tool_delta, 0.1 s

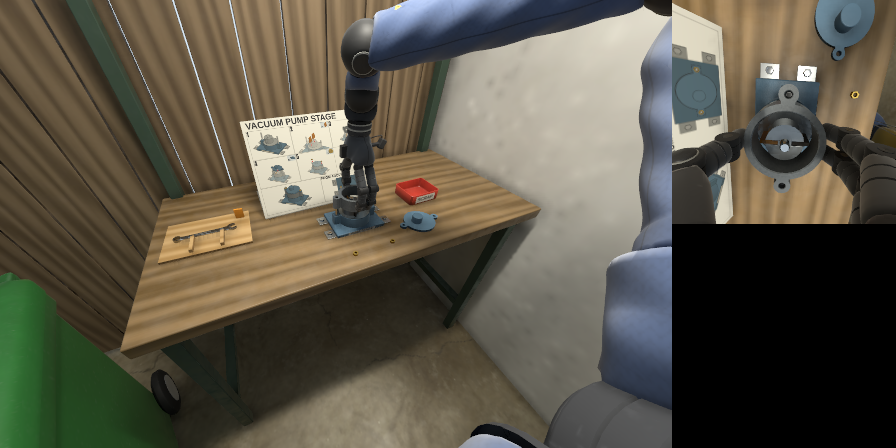R 54 373 596, -1 100 0, 39 0 -92, 90, tips 0 -56 176, 15 56 178, -15 56 178. Base. Head -13 39. Camera 473, 0 63 77, 100 0 0

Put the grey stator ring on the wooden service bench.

R499501488500500500485t500525497i500479498m500480498 B500500500
